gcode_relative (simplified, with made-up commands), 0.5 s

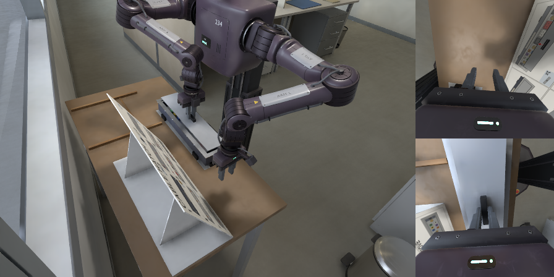R 255 29 102, 0 -1 -100, -99 10 0, 14. L 348 368 94, 0 0 -100, 100 0 0, 38. Base. Camera 815 759 830, -49 -53 -69, -77 63 6

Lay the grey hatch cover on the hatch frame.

T1 G91 G1 X0.0 Y-0.5 Z-5.9 A0.0 B0.0 C0.0 S0.5
